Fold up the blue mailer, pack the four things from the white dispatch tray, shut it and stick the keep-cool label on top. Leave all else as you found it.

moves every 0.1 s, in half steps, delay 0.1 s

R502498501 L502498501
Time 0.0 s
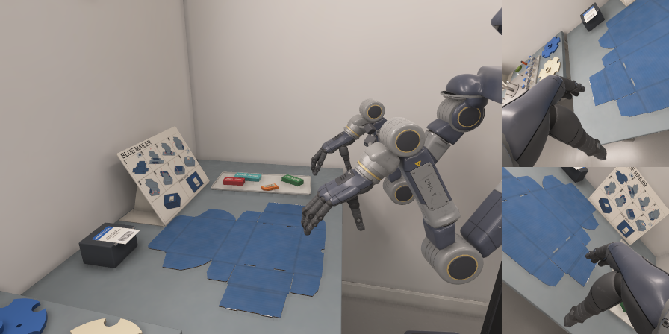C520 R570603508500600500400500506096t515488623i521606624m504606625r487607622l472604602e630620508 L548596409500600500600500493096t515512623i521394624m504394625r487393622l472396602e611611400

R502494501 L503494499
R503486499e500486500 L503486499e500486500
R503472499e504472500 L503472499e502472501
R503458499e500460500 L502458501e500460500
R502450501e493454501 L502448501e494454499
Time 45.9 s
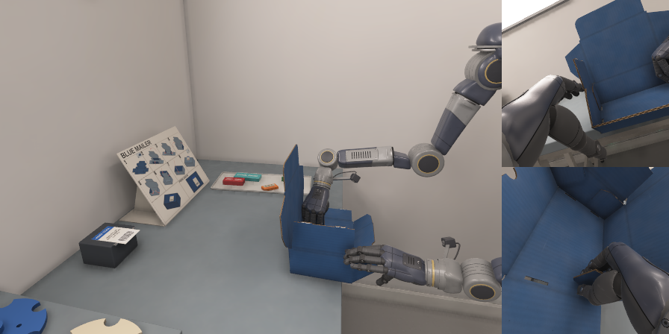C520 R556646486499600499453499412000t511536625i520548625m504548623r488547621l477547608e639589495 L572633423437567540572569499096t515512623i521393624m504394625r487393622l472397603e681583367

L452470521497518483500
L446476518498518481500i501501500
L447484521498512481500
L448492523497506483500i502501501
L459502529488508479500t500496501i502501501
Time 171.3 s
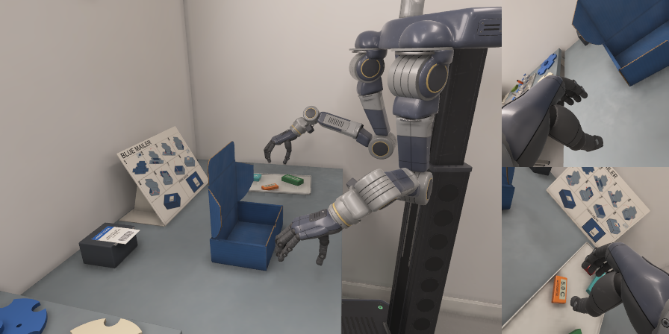C520 R526616578483599498402483489052t515514624i521581625m504581625r487581622l472583609e626593551 L530618413483598503597517483072t515497625i521410626m504409625r487408621l473407608e612595457

hold
hold
hold
hold
hold
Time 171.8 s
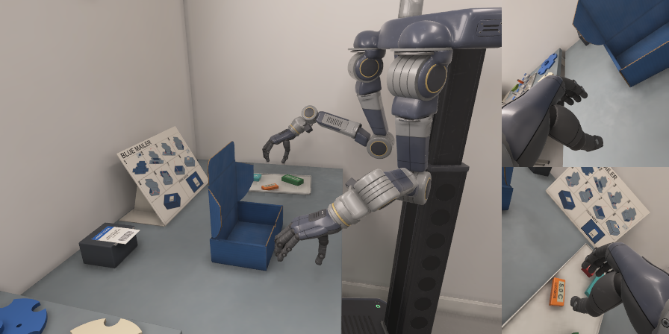C520 R526615577483598499402483489052t515514624i521581625m504581625r487581622l472583609e625593552 L530618412483598503597518483072t515497625i521410626m504409625r487408621l473407608e612595457

hold
hold
hold
R503500499500504500500
R498510499499524497500
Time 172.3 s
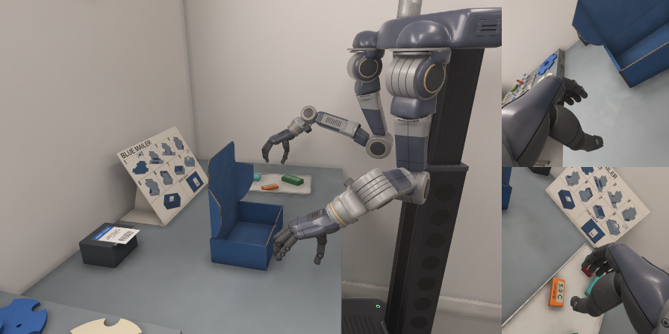C520 R525615577483599499402483490052t515514624i521581625m504581625r487581622l472583609e625593552 L530618412483598503597518483072t515497625i521410626m504409625r487408621l473407608e611595457

R492518498496544494500
R489522499496554494500
R491522500496556494500
R492522498496556496500
R491522500496556496500
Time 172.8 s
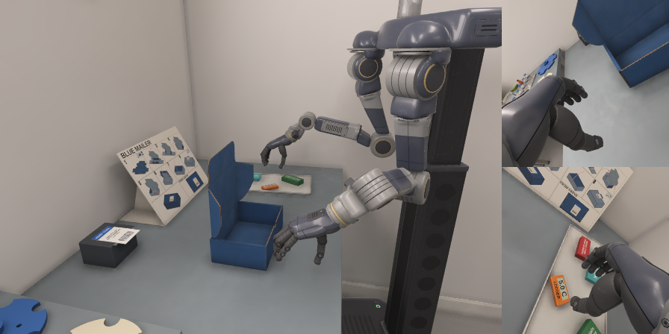C520 R523622577489599502408489538052t515514624i521581625m504581625r487581622l472583609e627592553 L530618412483598503597518483072t515497625i521410626m504409625r487408621l473407608e611595457

R491522500496556494500
R491522500495556493500
R491524500495556493500
R490524502496556494500
R490522502496554494500
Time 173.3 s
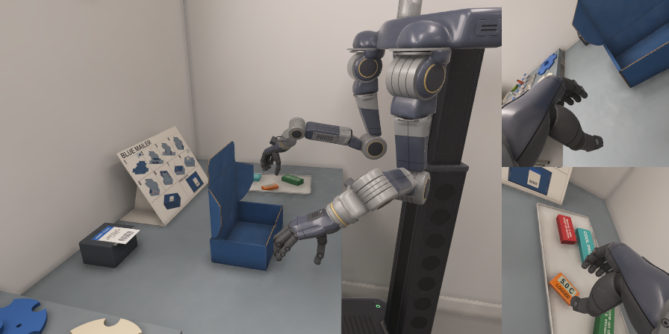C520 R520628577497600502440497580052t515514624i521581625m504581625r487581622l472583609e615595554 L530618412483598503597518483072t515497625i521410626m504409625r487408621l473407608e611595457

R491520500496550494500
R496512498498532495500
hold
hold
R507526504i500499500l500499500
